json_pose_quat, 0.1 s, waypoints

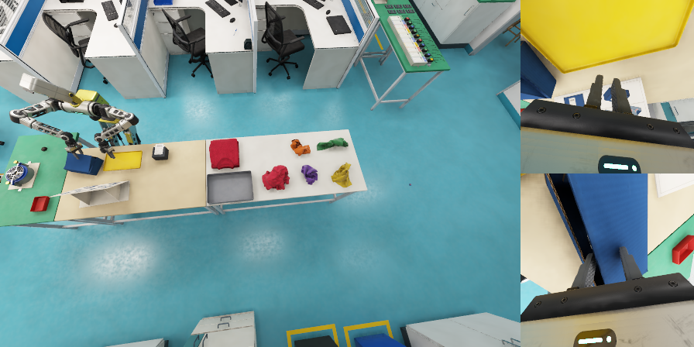R 449 3 112, 49 0 -87, 87 -1 49, 41. L 422 317 143, 41 3 -91, 23 96 14, 16. Base. Camera 942 1683 1682, -34 -1 -94, -13 99 4
{"right": {"position": [0.449, 0.003, 0.112], "rotation": [0.180, 0.687, 0.680, 0.179], "gripper": 0.041}, "left": {"position": [0.422, 0.317, 0.143], "rotation": [0.208, 0.129, 0.969, 0.043], "gripper": 0.016}, "base": [0.000, 0.000, 0.000]}

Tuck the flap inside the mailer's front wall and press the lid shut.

{"right": {"position": [0.445, 0.002, 0.112], "rotation": [0.113, 0.697, 0.700, 0.112], "gripper": 0.040}, "left": {"position": [0.393, 0.389, 0.144], "rotation": [0.216, 0.224, 0.947, 0.079]}, "base": [0.000, 0.000, 0.001]}
